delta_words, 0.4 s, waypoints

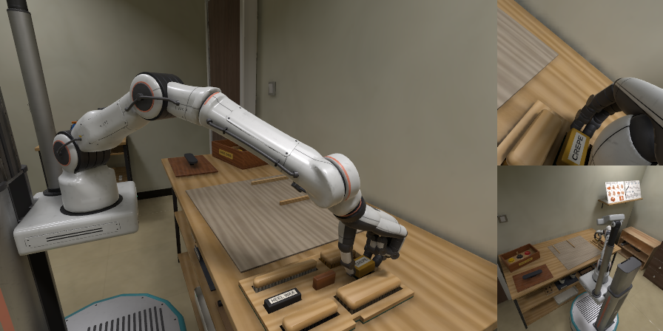R 280 401 518, 9 100 3, 88 -10 46, 51, tips 20 30 176, 34 102 178, 9 103 177, -14 61 80, -31 59 72. Base. Camera 440, 0 29 96, 100 -1 0

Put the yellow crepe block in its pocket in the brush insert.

R left 4 tipaway 2 tipright 4 close 15t502518497i499490498m500493498r500500500l501500500 B500500500
